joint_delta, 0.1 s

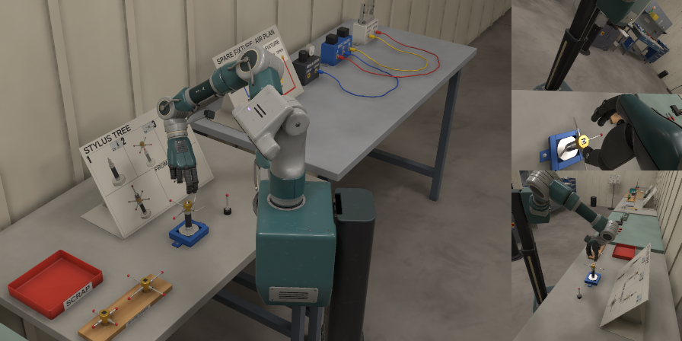R joints -15 122 -26 89 -20 81 43, 324 -465 183, -3 0 -100, -29 96 1, 42, tips 15 18 124, 24 76 125, 7 76 125, -10 40 66, -21 39 59. Torso joints 770. Base. Camera 73 1217 1314, 3 -84 -54, -100 -4 1

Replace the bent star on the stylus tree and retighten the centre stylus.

R502498502509511479520501t500501501i500499500m500500500r500500499l500500500 B500500500
